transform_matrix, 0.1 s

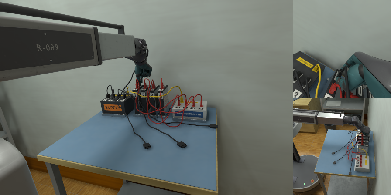R 861 38 173, 2 20 -98, 100 -1 2, 1, tips 15 34 121, 15 68 123, 7 32 70, -8 29 64, -17 31 56. Base. Camera 3 -329 386, 88 35 -31, 34 -94 -9
matrix: 0.010 1.000 0.022 0.861 0.980 -0.014 0.197 0.038 0.197 0.019 -0.980 0.173; gripper: 0.001; thumb: 0.015 0.034 0.121; index: 0.015 0.068 0.123; middle: 0.007 0.032 0.070; ring: -0.008 0.029 0.064; little: -0.017 0.031 0.056
base: 0.000 0.000 0.000

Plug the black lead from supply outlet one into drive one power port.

matrix: 0.013 1.000 0.020 0.860 0.981 -0.016 0.195 0.038 0.195 0.017 -0.981 0.167; gripper: 0.000; thumb: 0.017 0.054 0.113; index: 0.019 0.045 0.117; ring: -0.008 0.030 0.064; little: -0.016 0.031 0.058
